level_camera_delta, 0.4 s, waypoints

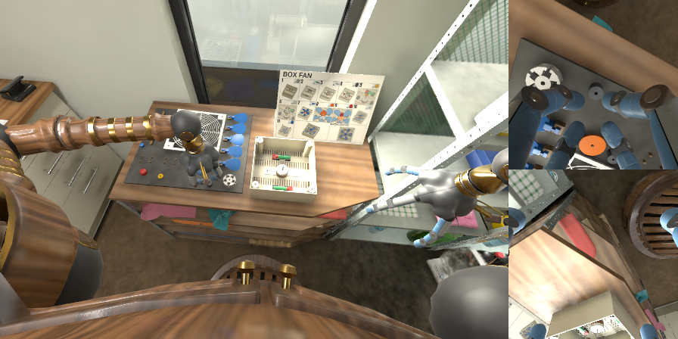R 449 607 223, -14 99 10, -98 -12 -16, 195, tips 0 -110 179, 109 0 179, 0 109 179, -109 0 179. L -184 724 391, 0 100 1, -40 1 -92, 36, tips 0 28 179, 28 0 179, 0 -28 179, -28 0 179. Base. Head 6 60. Camera 820, 0 87 50, 100 0 0

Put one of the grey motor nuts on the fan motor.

R501500500500500500500t500500500i500500500m500500500r500500500 L496559499500502500501t500500500i500500500m500499500r500500501 B500500500 E499500
